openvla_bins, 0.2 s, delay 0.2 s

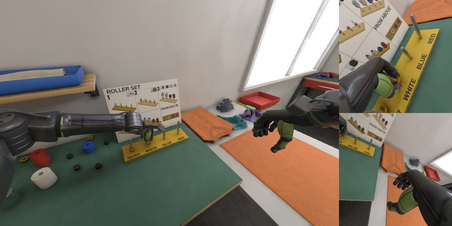R 300 85 366, 0 86 52, -8 -51 85, 49, tips 14 15 124, 21 79 125, 4 79 125, -13 80 122, -28 81 110. L -106 148 623, 0 85 53, -14 52 -84, 19, tips 14 -29 124, 21 -62 125, 4 -64 126, -12 -57 122, -28 -59 109. Base. Head 0 32. Camera 495, 0 -85 -52

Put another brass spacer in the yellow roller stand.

128 128 128 128 128 128 132 128 128 128 128 128 128 128 128 128 128 128 128 128 128 128 128 128 128 128 128 128 72 127 132 128 128 125 128 128 123 128 128 125 128 128 124 128 128 128 128 128 128
